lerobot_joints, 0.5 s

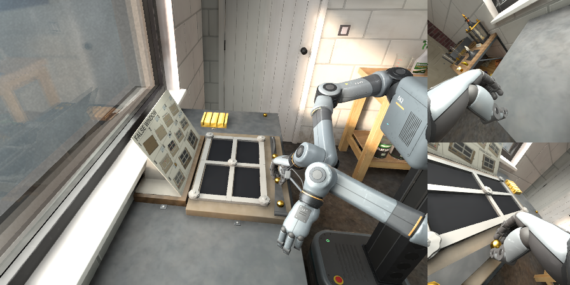R joints 86 6 -88 74 66 -106 144, 551 101 29, 0 -2 -100, 51 -86 1, 20, tips 18 27 124, 25 64 125, 6 64 125, -14 43 56. L joints 22 69 -31 115 33 -97 99, 549 399 56, 1 0 -100, -49 -87 0, 29, tips 17 -24 124, 26 -69 125, 6 -70 124, -13 -40 66. Torso joints 667. Base. Camera 704 862 718, 12 -81 -57, -99 -13 -1
{"right_j1.pos": 86.1, "right_j2.pos": 5.9, "right_j3.pos": -87.5, "right_j4.pos": 74.1, "right_j5.pos": 65.6, "right_j6.pos": -106.3, "right_j7.pos": 144.2, "right_grip.pos": 21, "right_thumb_x.pos": 18.0, "right_thumb_y.pos": 27.4, "right_thumb_z.pos": 123.8, "right_index_x.pos": 25.0, "right_index_y.pos": 63.8, "right_index_z.pos": 124.5, "right_middle_x.pos": 5.6, "right_middle_y.pos": 64.4, "right_middle_z.pos": 124.9, "right_ring_x.pos": -13.6, "right_ring_y.pos": 43.0, "right_ring_z.pos": 56.3, "left_j1.pos": 21.9, "left_j2.pos": 69.0, "left_j3.pos": -30.6, "left_j4.pos": 115.5, "left_j5.pos": 33.1, "left_j6.pos": -96.9, "left_j7.pos": 98.9, "left_grip.pos": 30, "left_thumb_x.pos": 16.7, "left_thumb_y.pos": -24.3, "left_thumb_z.pos": 123.7, "left_index_x.pos": 25.6, "left_index_y.pos": -69.3, "left_index_z.pos": 124.6, "left_middle_x.pos": 5.6, "left_middle_y.pos": -70.1, "left_middle_z.pos": 124.2, "left_ring_x.pos": -13.1, "left_ring_y.pos": -40.1, "left_ring_z.pos": 66.5, "t1.pos": 666.8, "forward.pos": 0.0, "left.pos": 0.0, "turn_left.pos": 0.0}

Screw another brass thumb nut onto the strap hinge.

{"right_j1.pos": 86.1, "right_j2.pos": 6.1, "right_j3.pos": -87.5, "right_j4.pos": 74.3, "right_j5.pos": 65.7, "right_j6.pos": -106.2, "right_j7.pos": 143.8, "right_grip.pos": 33, "right_thumb_x.pos": 16.9, "right_thumb_y.pos": 21.6, "right_thumb_z.pos": 123.9, "right_index_x.pos": 26.1, "right_index_y.pos": 70.5, "right_index_z.pos": 124.5, "right_middle_x.pos": 5.6, "right_middle_y.pos": 70.5, "right_middle_z.pos": 124.9, "right_ring_x.pos": -13.5, "right_ring_y.pos": 41.5, "right_ring_z.pos": 62.4, "left_j1.pos": 21.9, "left_j2.pos": 69.0, "left_j3.pos": -30.6, "left_j4.pos": 115.5, "left_j5.pos": 33.1, "left_j6.pos": -96.9, "left_j7.pos": 98.9, "left_grip.pos": 30, "left_thumb_x.pos": 16.4, "left_thumb_y.pos": -23.7, "left_thumb_z.pos": 123.8, "left_index_x.pos": 25.7, "left_index_y.pos": -69.0, "left_index_z.pos": 124.6, "left_middle_x.pos": 5.6, "left_middle_y.pos": -70.0, "left_middle_z.pos": 124.2, "left_ring_x.pos": -13.2, "left_ring_y.pos": -40.1, "left_ring_z.pos": 66.6, "t1.pos": 666.8, "forward.pos": 0.0, "left.pos": 0.0, "turn_left.pos": 0.0}
